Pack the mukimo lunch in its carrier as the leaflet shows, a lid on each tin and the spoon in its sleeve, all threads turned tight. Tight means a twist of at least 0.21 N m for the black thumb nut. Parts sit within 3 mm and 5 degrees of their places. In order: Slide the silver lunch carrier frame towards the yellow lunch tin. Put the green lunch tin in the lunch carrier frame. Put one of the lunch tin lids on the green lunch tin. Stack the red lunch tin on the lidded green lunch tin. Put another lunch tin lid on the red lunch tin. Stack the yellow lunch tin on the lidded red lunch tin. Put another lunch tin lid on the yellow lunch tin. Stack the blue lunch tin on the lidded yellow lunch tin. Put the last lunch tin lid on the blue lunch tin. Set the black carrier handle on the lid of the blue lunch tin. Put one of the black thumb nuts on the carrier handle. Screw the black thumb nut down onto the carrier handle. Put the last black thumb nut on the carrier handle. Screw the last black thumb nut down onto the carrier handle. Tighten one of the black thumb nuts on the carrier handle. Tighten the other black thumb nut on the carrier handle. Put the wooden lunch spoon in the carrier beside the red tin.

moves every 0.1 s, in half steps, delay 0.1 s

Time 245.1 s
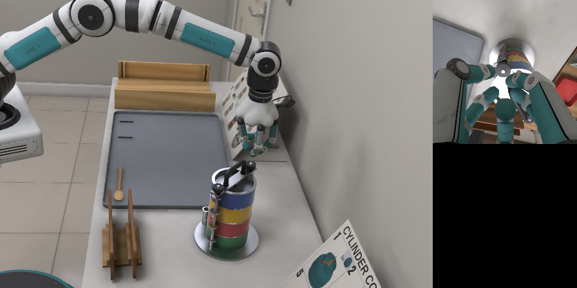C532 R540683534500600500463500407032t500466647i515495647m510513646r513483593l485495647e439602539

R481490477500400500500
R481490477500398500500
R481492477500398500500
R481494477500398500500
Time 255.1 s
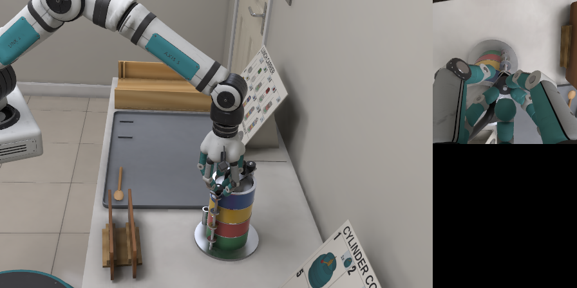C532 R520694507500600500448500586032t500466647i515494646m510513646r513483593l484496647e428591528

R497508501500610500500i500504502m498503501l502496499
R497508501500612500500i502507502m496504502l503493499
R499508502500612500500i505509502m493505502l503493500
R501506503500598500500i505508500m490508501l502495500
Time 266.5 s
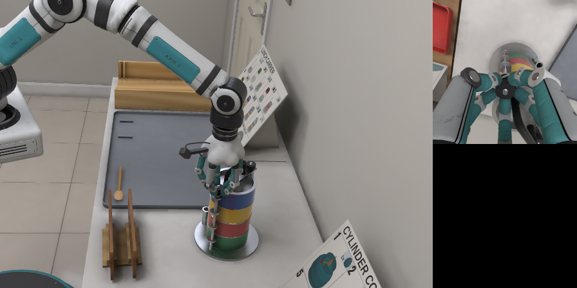C532 R520696507500600500547500588025t500480648i519494646m512517648r488517647l481494647e429592528

R497498501500510500500t500508496i493503496m493490494r505492495l509503495
R497498501500528500500t500521488i476508484m482476482r516478483l526508482
R497498501500538500500t500531479i464512469m475465467r524467469l539512467
R497496501500542500500t500533475i461514464m473464461r524464463l542512461
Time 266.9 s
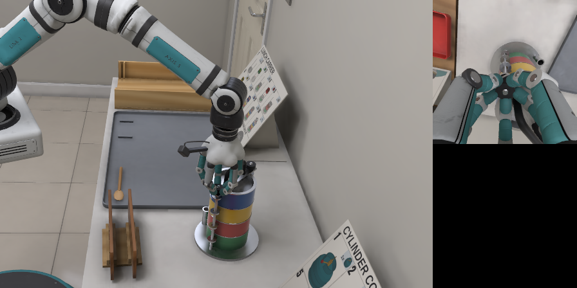C532 R520696507500600500558500581021t500482647i516493646m511515647r491516646l483496646e429592528

R497496501500534500500t500531478i465515469m474467466r521465467l540510466
Rt500525484i472515477m477473475r514469476l534506474
Rt500523485i474516479m476476477r511469478l533503477
Ri474517479
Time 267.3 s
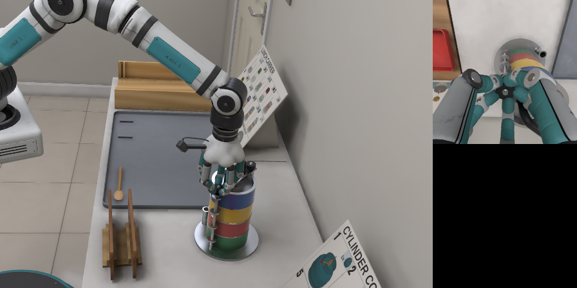C532 R520697507500600500572500569020t500483646i515490645m513513646r494517645l483498646e429592528

Rt500527482i471519474m473473472r513466473l537503472
Rt500529479i468520469m471470467r515463468l540504466
Rt500532476i465521465m470468462r517461464l543505462
R497494501l543505462
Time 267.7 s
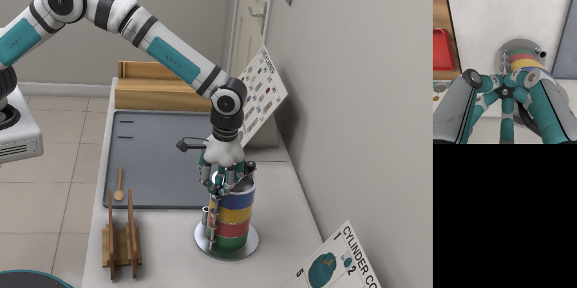C532 R520697507500600500572500569020t500483646i515491645m512513646r493517646l483497646e429592528

Ri465521465r516460464
Rm470468463l543504462
hold
hold
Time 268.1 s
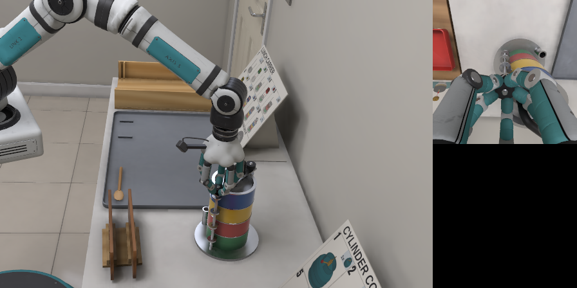C532 R520697507500600500572500570019t500483646i515492645m511513646r492516646l483496646e429592528

Ri465522465m471468463r516460463
hold
hold
Ri466520466m474467464l544508461
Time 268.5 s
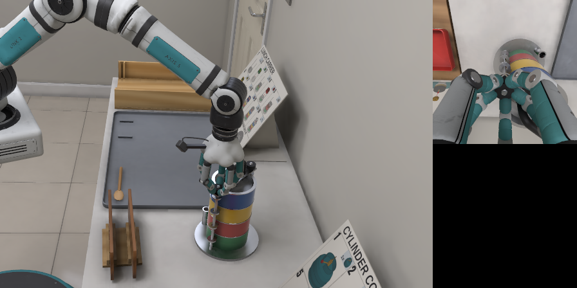C532 R519697507500600500572500570020t500482646i515494645m509515646r489515646l483494646e429592528

hold
Rt500519488i478510484m487478483r514477483l527508482
R502492497499504497500t500501499i498491501m502497499r507501499l496510501
Rt500498501i507486507m506500502r508509502l491509503
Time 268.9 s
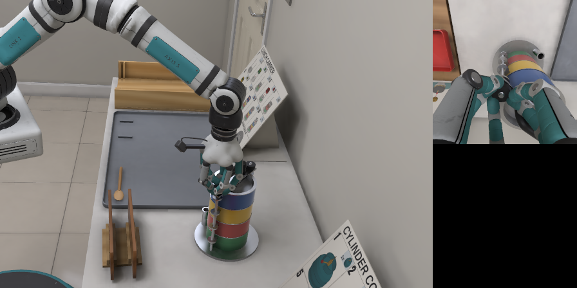C532 R519697508499600500571500570022t500484645i509511638m499517644r476504644l492482643e429592528

Rt500498501i507487506m505500501l491509503
R500496500500486500500t500499500i504490504m503499500r504504500l493507502
R500498500500452500500t500499500i502494501m503499500r502503500
R499500502500444500500t500496499i504494500m505502500r501506500l494505500
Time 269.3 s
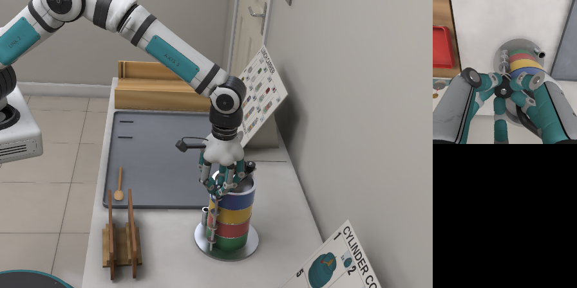C532 R519696507500600500566500575025t500480647i518499645m507518646r481512646l482487647e429592528

R497500501500468500500t500496499i503494500r502507500l495504499
R497498501500490500500i502494500r503505500l495503499
Rt500499500i500498500l498501500
Ri501500500m502501500
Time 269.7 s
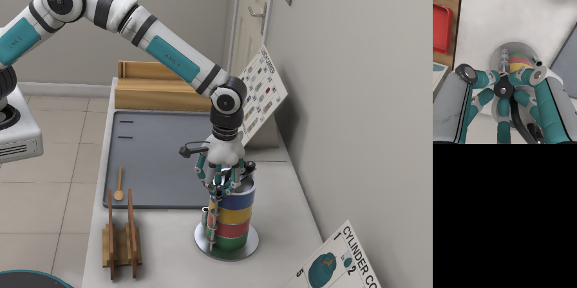C532 R520696507500600500548500588032t500475646i521492645m511520646r485519646l476492646e429592528

R496498500500500500500t500502500i500501501m500496500r502499500l503501500
R496500500500498500500t500504500i498501501m499495500r503497500l505502500
Rt500504500i498501501l505502500
R497498501500498500500t500504501i496501501m498496500r503497501l501500500
Rt500499500i496501500m497496500r502497500l500500499
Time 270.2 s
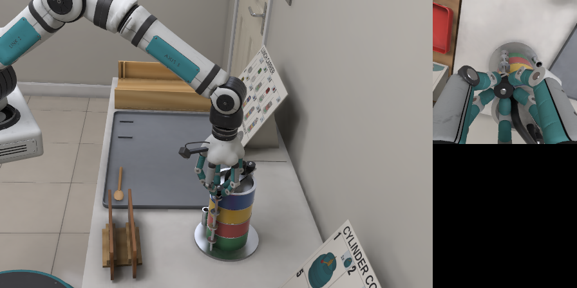C532 R519696507500600500548500588026t500478646i520493646m511516647r487517646l478493647e429592528

Rt500499500i495502500m500499500r501498500
R497498501500508500500i495502499m500500499r500500499
R497498501500526500500t500506497i494502496m495493496r505494496l508503496
R498498499500538500500t500519490i477508484m484478484r516479484l525508485
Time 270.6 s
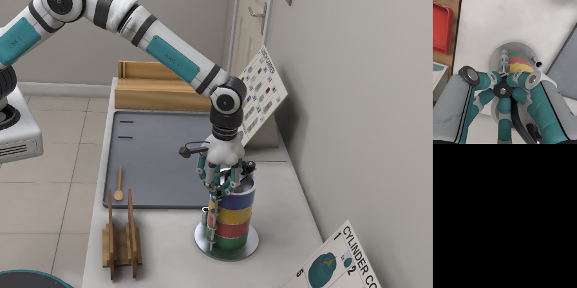C532 R519696507500600500549500587025t500478647i517494647m511515647r488516647l477493647e429592528

R498498499500542500500t500525485i469511475m479472475r520472476l533510477
R498496499500534500500t500523486i471511477
R498496499500518500500i472513477m477477476r516471477l532507478
Rm476479477l532505479
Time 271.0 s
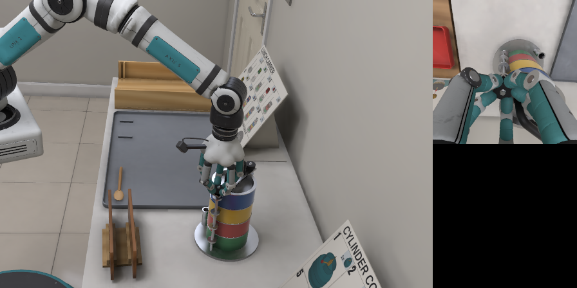C532 R519696507500600500571500571019t500482645i513492645m512510645r492516646l480496645e429592528

Rt500522486i471515476m474478475r515469475l534504477
Rt500525483i468516471m472476470r517466470l538505472
Rt500529478i464518464m469472463r520462463l542506465
Rm469473463
Rr519462463l542506465
Rt500528479i465518465m468474464r519461463l543505465
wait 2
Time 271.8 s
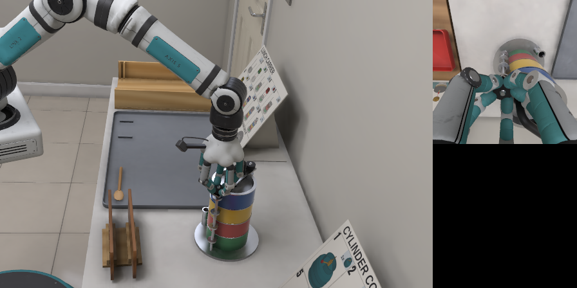C532 R519696507500600500572500569018t500482645i513493645m512508645r492516645l480496645e429592528

Ri466519465m467475464r519461462l543504464
hold
hold
Ri466520466m467475464r518461463
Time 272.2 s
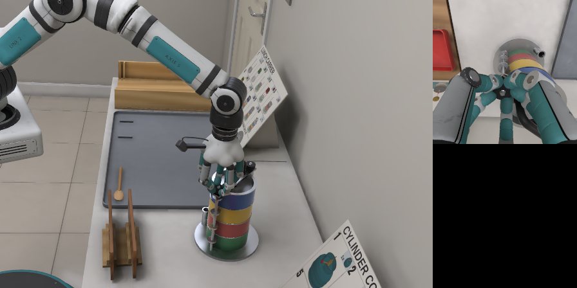C532 R519696507500600500572500569018t500482645i513493645m512509645r492516646l480495645e429592528

hold
Rt501528479m466476463
hold
hold
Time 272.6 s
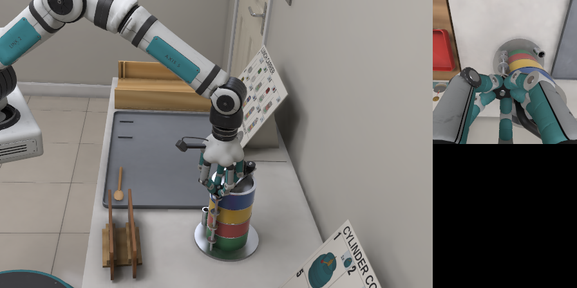C532 R519696507500600500572500569018t500482645i513494645m511509645r490516646l480494645e429592528

Rt501528479i467519467r519461462
Rt501521487i474513478m476477474r517469475l532507477
R502494497500502500500t500506497i492503496m493493495r507490495l510506496
Rt500499500i501496501m503499501r504501500l498507501
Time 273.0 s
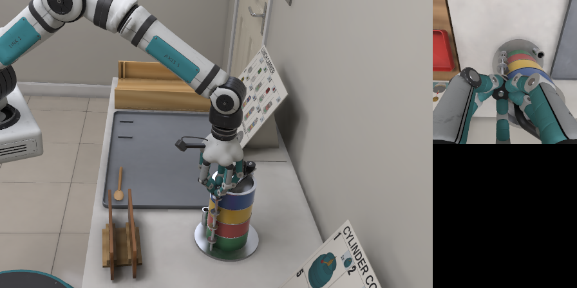C532 R519696508500600500572500569019t500482645i512498644m507512645r485514646l482485645e429592528

Ri501497500m503499500l498507500
R500498496498492499500t500500499i501498499m502499499r503501499l498506499
R499498497500462500500t500500499m501499499r502501499l498503499
R498498499500440500500t500499499i500498499m501500499r500502499l497502500
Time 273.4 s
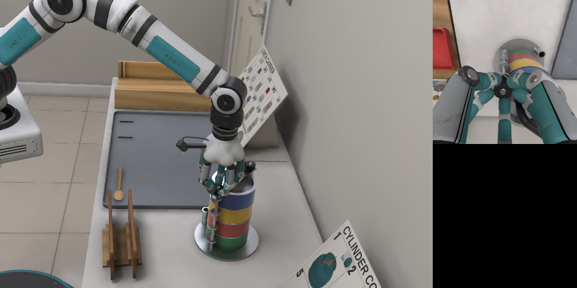C532 R519696507500600500569500573024t500479646i517495646m512513646r488517647l479491646e429592528

R498498499500458500500m501500499r500502499l497501500
R496498500500484500500i498497499l498501500
Rl501500500
hold
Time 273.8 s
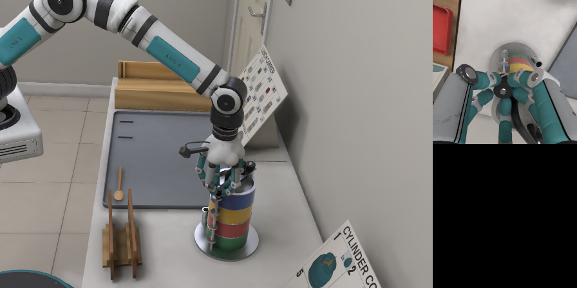C532 R519696507500600500548500588026t500478645i518494646m513514646r488519646l476492646e429592528

Rt500501500i498499498l502500500
hold
Rt500501500i498500499
R499500502
Ri498501499
hold
Ri497502499
Rt500497502i502501501m499503501r498501501l499500501
Ri504501502m497500501r500498501l502501501
R498498499501498498500t500497501i504501502m497499501r501497501l504502500
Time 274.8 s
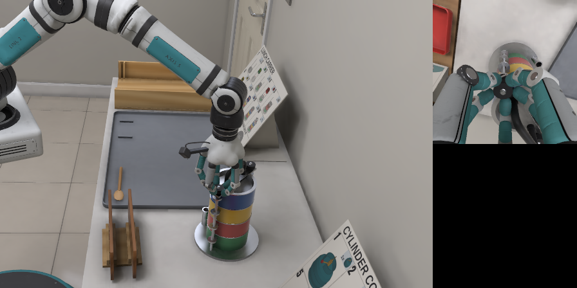C532 R519696507499600500548500588026t500478645i517492645m513514646r487519646l478492646e429592528

Rm497497500r503496500l505502499
R497496498500496500500m497496500r503496500l503501500
R497498501i501500500m500500499r502498500l501500500
R497498501500502500500t500513494i482506490m488484488r512484489l519506489
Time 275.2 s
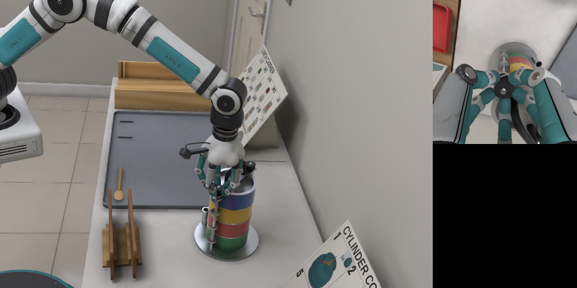C532 R520696507500600500547500588026t500475646i521493647m510514647r488516647l479493647e429592528

R496498500500514500500t500525485i467511476m479472473r520472474l534512474
R496498500500528500500t500530479i460513465m475466461r525466462l542514462
R496496500498538499500i463512467m475467462
R496494500498542499500m474468463r522466465l541510464
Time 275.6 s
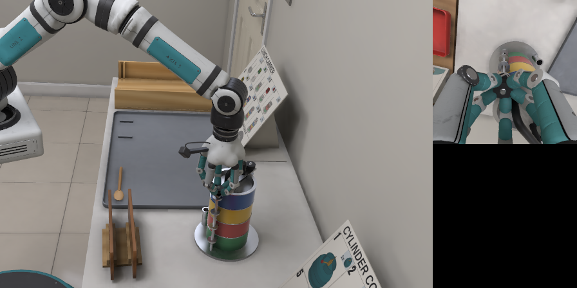C532 R520697507500600500555500583019t500480644i516495644m510511645r492515645l481495646e429592528

R496494500500534500500t500527481m473469463r516465468l541508464
Rr510465471l542506463
Rt500528480i465513468m472470463r508465471l543505463
hold
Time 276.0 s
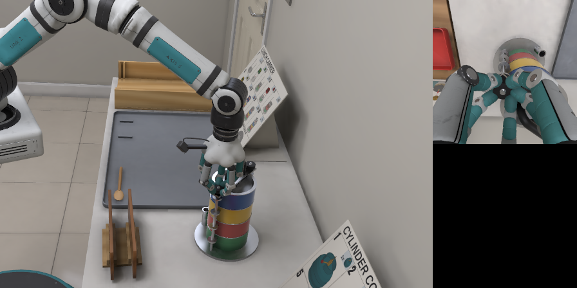C532 R520697507500600500572500569017t500480644i516494644m511510645r500515643l481497646e429592528

Ri465514468r507464471l543505462
hold
Rm472471464r506464472l543504463
hold
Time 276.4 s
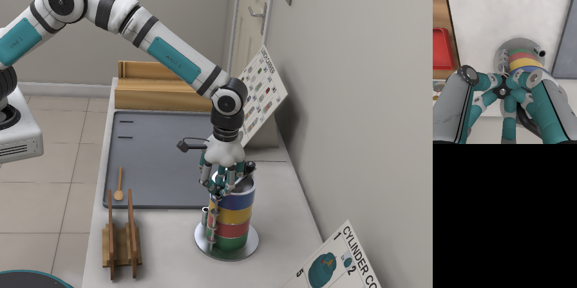C532 R520697507500600500572500570017t500480644i516495644m511510645r499515643l481496646e429592528

Rt501529479r505463471l543504463
hold
Rt501528480i466512469m473471465r505463472
hold
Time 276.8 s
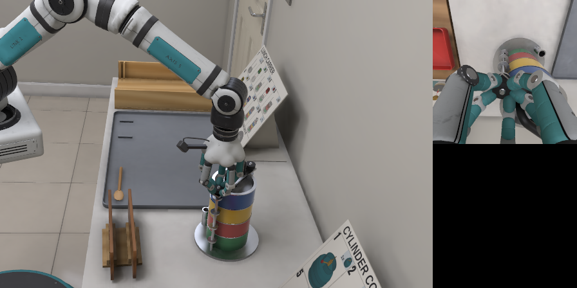C532 R520697508500600500572500570016t500480644i515498644m509510645r497514643l481495646e429592528

Rt501529480i467508471m475471466r506463471l543508462
Rt501529480i468504474m477471467l543512462
Rt501529479i470500477m479471468l543515461
Rt500518490i483502489m487482485r510479485l528509482
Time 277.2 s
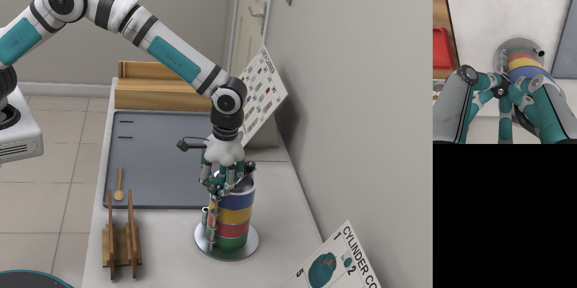C532 R520697508500600500572500570016t500479645i512504641m505511644r492513644l480491647e429592529

R497494494500504500500t500502499i498500499m499498499r501497499l504501499
Rt500499500i501500500m501500500r500499500l500499500
Rm500500499r499499500
R496498495500484500500t500499499i500499499r499499499l500499499
R496498495500452500500t500499500
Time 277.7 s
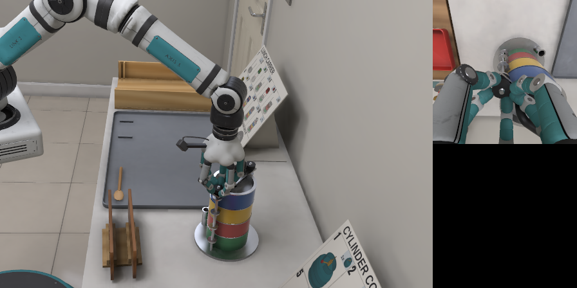C532 R520696508500600500573500569021t500477645i515504642m507514646r492516646l478491647e429592528

R498498496500444500500
R498498496500466500500i498499499m499497498r500497499
Rm499496498
R497498498i497498499m499496497r501497498
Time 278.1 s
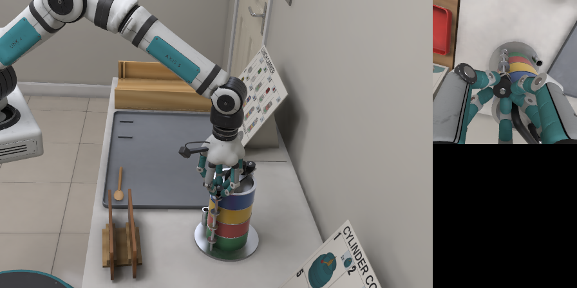C532 R520696507500600500549500587023t500476645i516505642m506516646r490516645l478490646e429592528

Rm500495497r502497498
Rt500497501i505488505m505498501r498501501l502503500
R498496496500498500500m505500501r498502501l504504500
Rm504500501
R497498498500496500500t500510496i487501494m493487492r508489493l514506492
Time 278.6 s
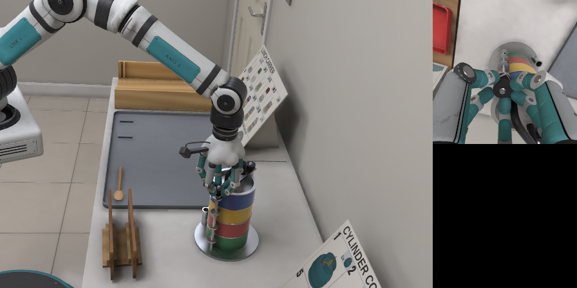C532 R520696507500600500548500588026t500474646i520497645m509515646r489516646l479492647e429592528

Rt500522488i471509479m483473478r518475479l529510478
R497498501500500500500t500530480i461513465m476464463r524467465l539514464
R496496500500510500500t500526482r523469467l537515465
R496496500500526500500t500525483i463512467l536516467
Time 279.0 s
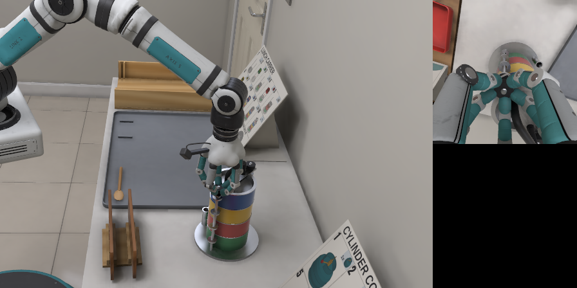C532 R520697507500600500547500588019t500480643i517494644m508514645r491513644l483492645e429592528

R496494500500538500500m479466465
R495494501500542500500r520468468l536514467
R496494500498536499500i464515467l537511467
R496494500498520499500i466517468m476468465r518466468l539508467
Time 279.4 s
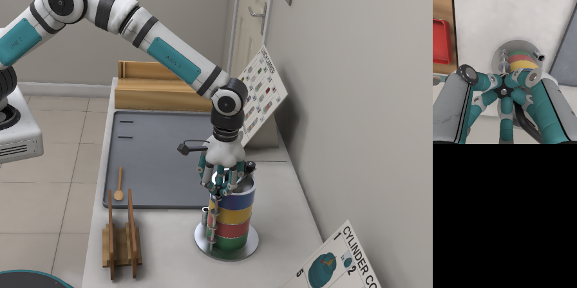C532 R520697507500600500563500578019t500480643i515492644m509513645r493515644l482495645e429592528

Ri467518468m475469465l539506467
hold
Ri467520468m474470465r515465468l540505467
hold
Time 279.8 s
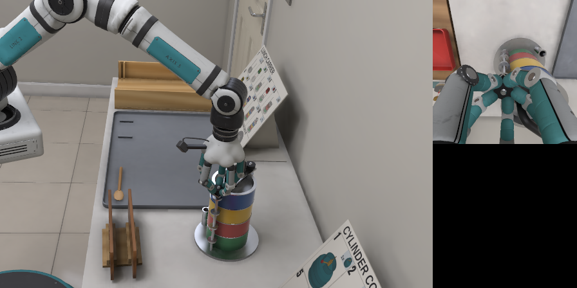C532 R520697507500600500572500569018t500481643i514490644m510512645r494515644l481497645e429592528

Ri467521468r515464468l540504467
hold
Ri468522467m473470464r514464467l540503466
hold
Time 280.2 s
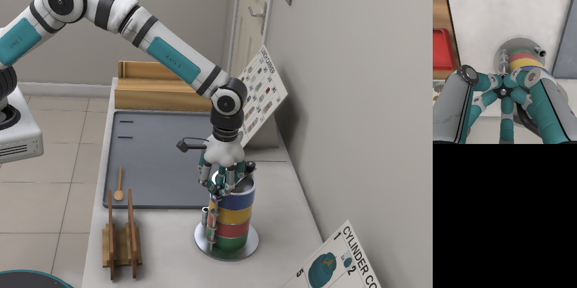C532 R520697507500600500572500569018t500481643i514491644m510512645r494515644l481496645e429592528

hold
Ri468523467m473471465r514463467l541503466
hold
hold
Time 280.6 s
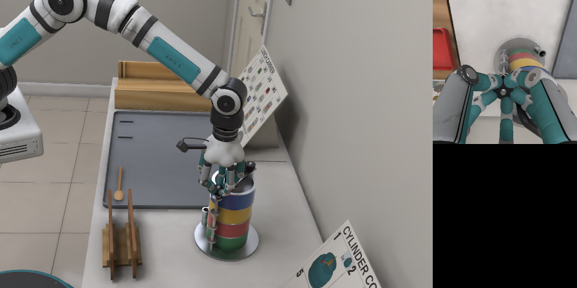C532 R520697507500600500572500569018t500481643i515492644m509513645r492515644l481495645e429592528

Ri468523467l540503466
hold
hold
hold
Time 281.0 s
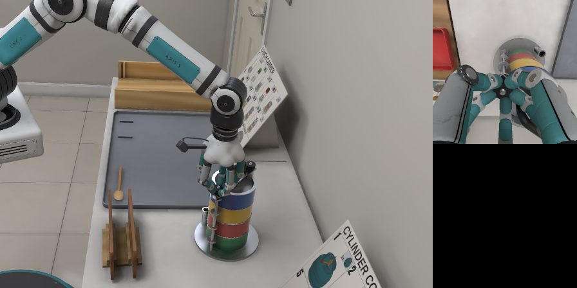C532 R520697507500600500572500570018t500481643i515493644m507513644r491514644l481493645e429592528

Ri469522468m477470466r516463466l541506465
Rl540509465
Rt500518489i476516479m483477478r513471477l531508478
R497494498500504500500t500505497i492505495m494492495r504490495l510502495
Rt500499500i500499500m499500500r501500500l500499500
Rm500500499r500499500
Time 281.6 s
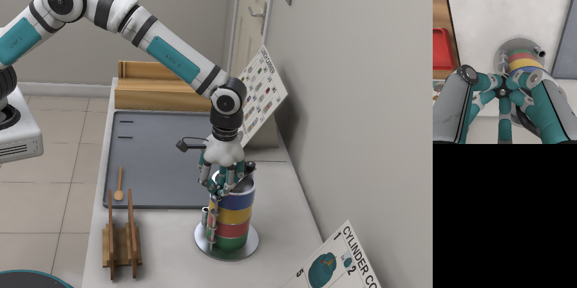C532 R520697507500600500572500569020t500480643i515495644m506514645r490515645l481492646e429592528

R499496497500492500500m499499499r500499499
R498498499500462500500l502500499
R498498499500442500500
R498498499500458500500t500502499r501497499l502501499
